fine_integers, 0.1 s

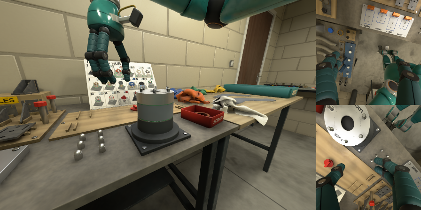R 457 -151 1018, 0 -1 -100, -59 81 0, 70, tips 0 -65 146, 12 21 147, -12 22 147. L 339 403 1263, 0 0 -100, 0 -100 0, 126, tips 0 75 145, 12 -74 147, -12 -74 147. Base. Head -40 15. Camera 175 -60 1018, 74 -62 -26, -64 -77 0
45661,-15146,101838,9690,-29826,64,6971,0,-6517,14561,1152,2134,14690,-1151,2195,14708,33911,40293,126270,-31410,-4,-62,12610,0,7513,14545,1152,-7404,14655,-1151,-7405,14655,0,0,0,-6977,2617

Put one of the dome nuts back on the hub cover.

46697,-13131,100237,7069,-30626,-16,4375,0,-3817,14561,1152,1334,14390,-1152,1495,14407,33896,40284,126290,-31417,-4,-67,12610,0,7513,14545,1152,-7404,14655,-1151,-7405,14655,2,-11,-1,-6972,2616
